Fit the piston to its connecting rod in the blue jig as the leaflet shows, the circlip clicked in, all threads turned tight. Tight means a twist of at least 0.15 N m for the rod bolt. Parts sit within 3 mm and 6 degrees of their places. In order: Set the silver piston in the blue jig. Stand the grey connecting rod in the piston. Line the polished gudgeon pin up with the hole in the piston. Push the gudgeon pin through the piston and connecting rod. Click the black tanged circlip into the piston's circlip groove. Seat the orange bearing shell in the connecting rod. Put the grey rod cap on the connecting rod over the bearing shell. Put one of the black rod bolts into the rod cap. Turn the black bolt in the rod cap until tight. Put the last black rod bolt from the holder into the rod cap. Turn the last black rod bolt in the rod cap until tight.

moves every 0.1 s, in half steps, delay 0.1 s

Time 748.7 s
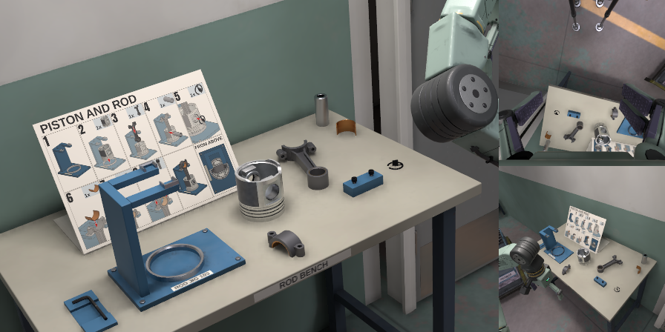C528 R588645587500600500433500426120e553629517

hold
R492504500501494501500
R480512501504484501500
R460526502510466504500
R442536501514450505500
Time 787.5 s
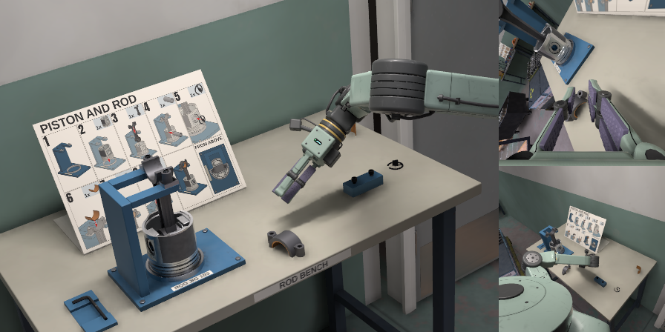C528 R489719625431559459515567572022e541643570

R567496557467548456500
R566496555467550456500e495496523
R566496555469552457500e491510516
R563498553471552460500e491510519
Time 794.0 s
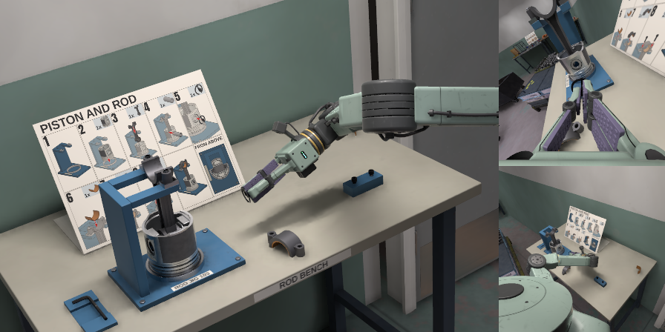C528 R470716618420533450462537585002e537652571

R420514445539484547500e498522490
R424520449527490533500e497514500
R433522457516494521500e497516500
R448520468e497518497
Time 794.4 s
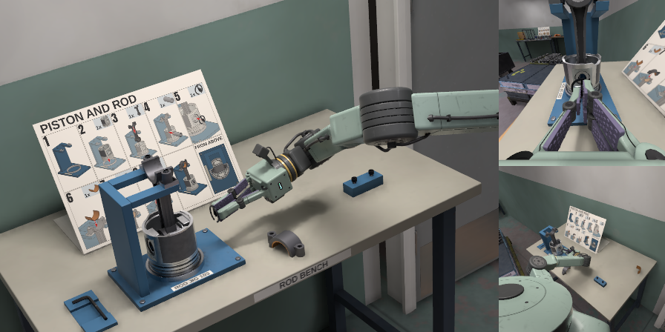C528 R454719607418521447447503584002e537657570

R461520475
R477512484500502500500
hold
hold
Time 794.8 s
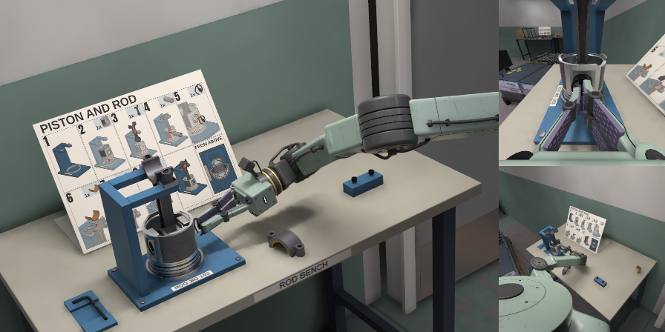C528 R447722602418520447446500584002e536660570

hold
R493500499500498500500
R489500498501496501500
R486500495
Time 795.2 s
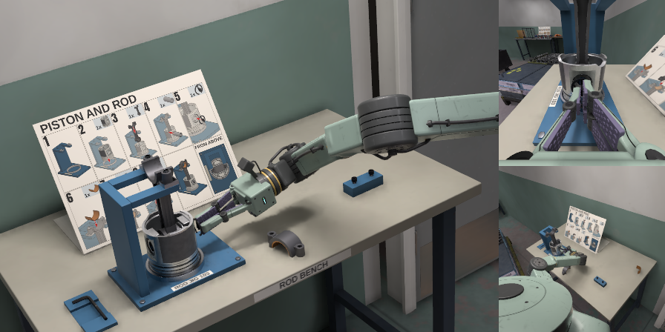C528 R446722602418520447446500584002e536660570

R488498492
R487498491
R487500491
R486502492
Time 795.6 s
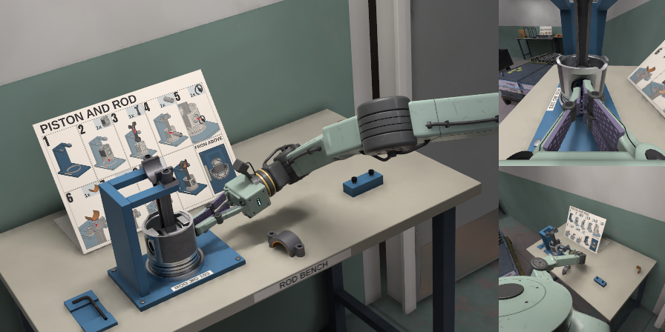C528 R443722600418520446445499583002e536661570

R488500492
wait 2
R494500497
R499500499
R503500503
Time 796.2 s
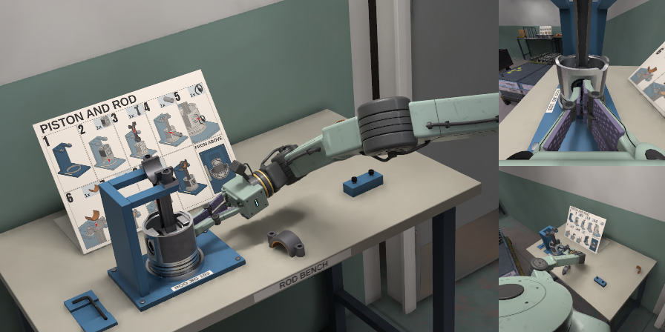C528 R442722600418520446445499583002e536661570

R506500503
R506500503
hold
hold
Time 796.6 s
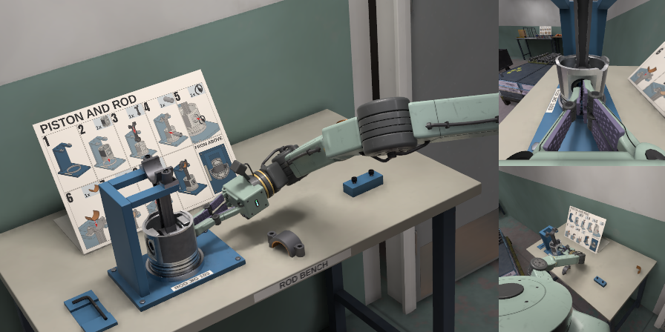C528 R443722600418520446445499584002e536661570

R503498503500500500510
R504498504500500500509
hold
hold
hold
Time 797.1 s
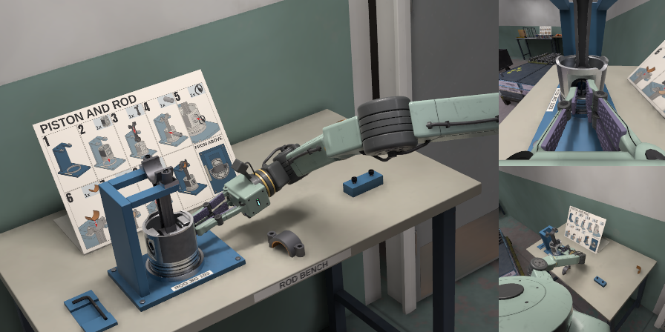C528 R443722601418520446445499584015e536661570

hold
hold
R517498511
R538494527
R557492547506500497500
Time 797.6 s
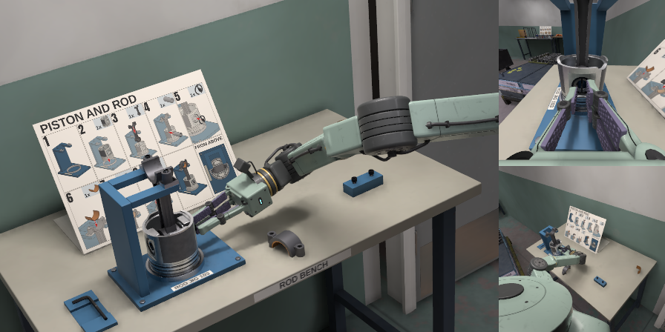C528 R444722601418520446445499584015e536661570

R566492564512500492540e499484513
R576492583522498488540
R579492597529496483540e495488523
R579490606533496479540e494474538
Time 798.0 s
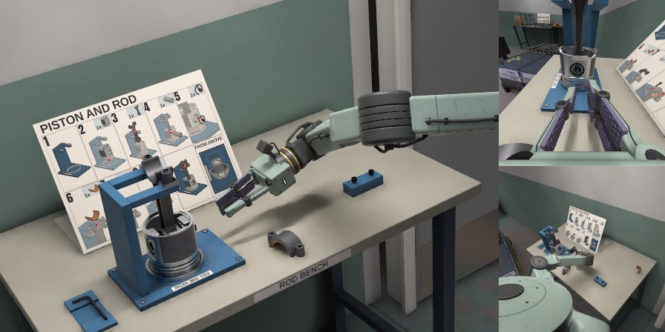C528 R458720614419529449445495583019e536658572

R575488607536494479540e494476538
R575488613537494477535e492494539
R575490613539492476500
R574490614539490473500
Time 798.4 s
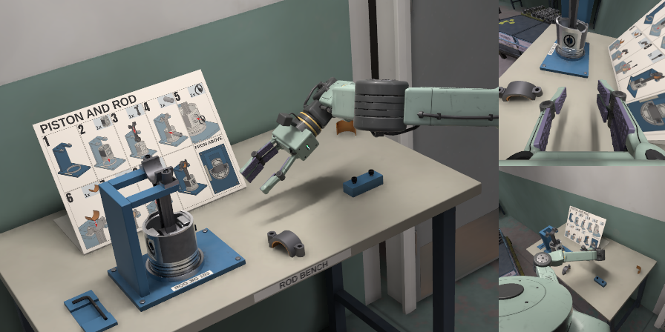C528 R476717639428555458440482578058e535655579

R571490615539490473500e492502550
R570490616540490471500e495492555
R570490616540488471500e494504557
R571490617540486469500e492520556
